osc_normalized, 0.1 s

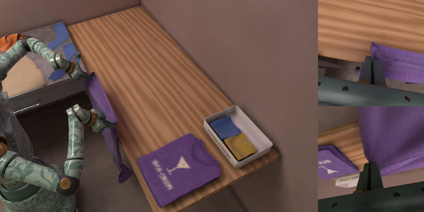R 581 -201 964, 63 -1 -78, 2 100 0, 3. L 578 197 960, 62 0 -79, -1 -100 0, 4. Base. Camera 497 -982 1984, 26 59 -77, 90 -44 -3

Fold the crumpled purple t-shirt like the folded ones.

[0.000, 0.000, 0.000, 0.000, 0.000, 0.000, 0.98, 0.000, 0.000, 0.000, 0.000, 0.000, 0.000, 0.99, 0.060, 0.000, 0.000]
